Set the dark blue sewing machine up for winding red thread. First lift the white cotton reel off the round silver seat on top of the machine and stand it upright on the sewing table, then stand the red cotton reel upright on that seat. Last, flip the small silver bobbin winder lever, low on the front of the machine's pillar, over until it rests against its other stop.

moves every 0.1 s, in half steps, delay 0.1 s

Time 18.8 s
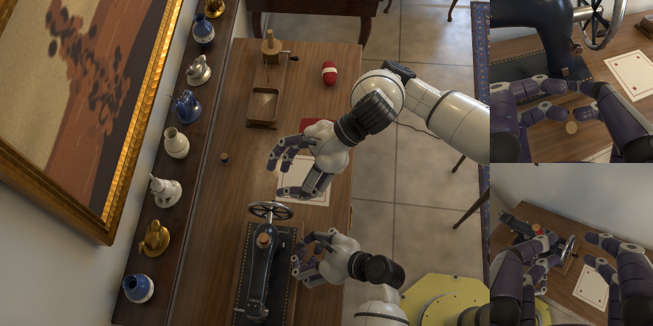C564 R493813383431569480472500596060t529457735i529543735m471543734r471457734e587836478 L501883350432562540551500586000t500500734i529481674m471482673r471518673e545826199

L476512504
L480502503
L486498503
L488498503
hold
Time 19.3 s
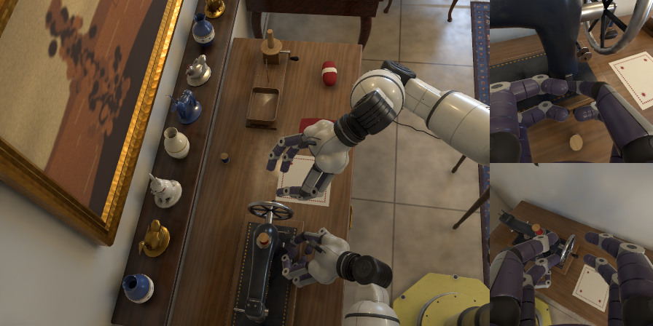C564 R493813383431569480472500596060t529457735i529543735m471543734r471457734e587836478 L494886351433562540551500586000t500500734i529482673m471483673r471518673e545828199

hold
hold
L512498497
L526494494
L546480491
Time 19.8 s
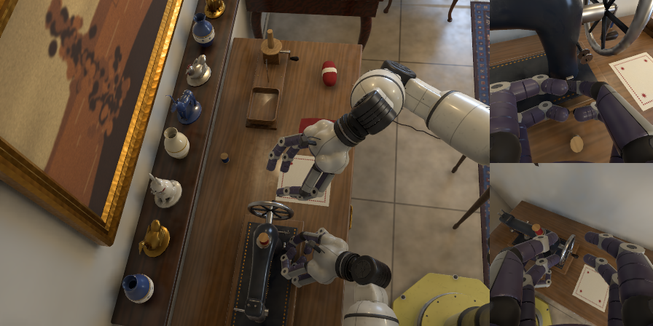C564 R493813383431569480471500596060t529457735i529543735m471543734r471457734e587836478 L494886351433562540551500586000t500500735i529482673m471483673r471518673e545828199

L559466490
L567450490498500498500
L566442492
L564440492496500496500e497450512
L560448492496500494500
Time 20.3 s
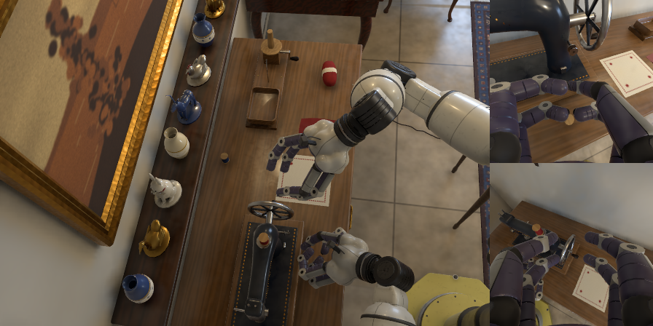C564 R493813383431569479471500596060t529457735i529543735m471543734r471457734e588836478 L509876348433561541552499586000t500500735i529482673m471483673r471518673e544824197

L544464493
L528480496
L514492499
hold
L500500500498500498500
